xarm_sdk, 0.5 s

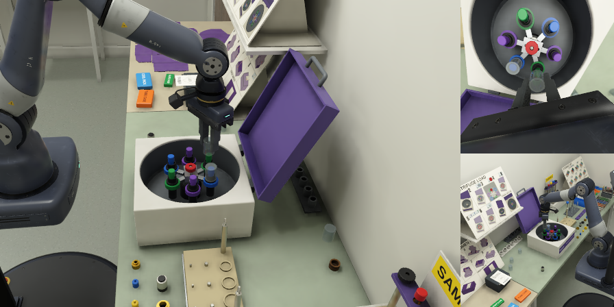R 517 -35 179, 0 1 -100, -55 84 0, 27. Base. Camera 400 -862 792, 16 78 -61, 99 -16 6
arm.set_servo_cartesian([517.4, -35.0, 178.6, 179.7, 0.3, -146.9])
arm.set_gripper_position(208)
base.move(0.0, 0.0, 0.0)

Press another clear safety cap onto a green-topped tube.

arm.set_servo_cartesian([518.7, -33.3, 174.9, 179.3, -0.3, -146.9])
arm.set_gripper_position(136)
base.move(-0.1, -0.2, 0.0)
